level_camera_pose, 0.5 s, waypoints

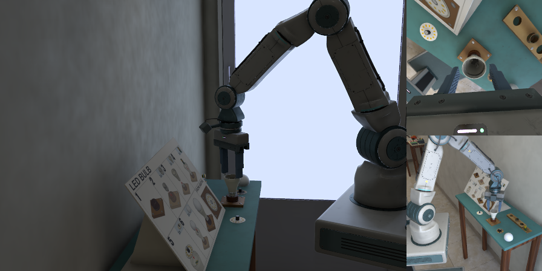R 73 415 1345, 1 100 0, -58 1 82, 57. Camera 1276, -1 22 98, 100 3 0
R518604586501600500442501582057

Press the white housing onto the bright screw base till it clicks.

R518606586501600499441501581037
